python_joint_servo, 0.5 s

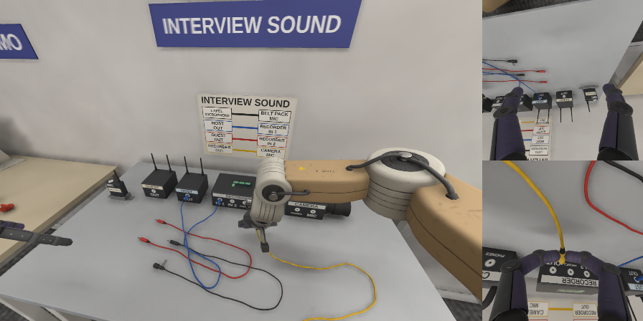R joints 90 5 -102 81 -72 -26 76, 505 -89 51, 46 -1 -89, 2 100 0, 5, tips 0 -11 130, 0 10 130. L joints 96 80 -74 116 -80 2 17, 410 422 198, 47 -17 -87, 35 94 0, 126, tips 0 75 146, 0 -74 147. Torso joints 518. Base. Head -5 32. Camera 110 -5 559, 84 -7 -53, -9 -100 0
right.servo_j([1.574, 0.090, -1.778, 1.421, -1.249, -0.452, 1.335])
right.gripper.move(0.005)
right.move_thumb(0.000, -0.011, 0.130)
right.move_index(0.000, 0.010, 0.130)
left.servo_j([1.679, 1.402, -1.284, 2.031, -1.400, 0.031, 0.301])
left.gripper.move(0.126)
left.move_thumb(0.000, 0.075, 0.146)
left.move_index(0.000, -0.074, 0.147)
torso.move(0.518)
base.move(0.000, 0.000, 0.000)
head.move(-0.087, 0.558)

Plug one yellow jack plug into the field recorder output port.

right.servo_j([1.531, -0.078, -1.808, 0.968, -1.217, -0.390, 1.305])
right.gripper.move(0.000)
right.move_thumb(0.000, 0.004, 0.118)
right.move_index(0.000, -0.015, 0.111)
left.servo_j([1.680, 1.402, -1.283, 2.033, -1.400, 0.032, 0.303])
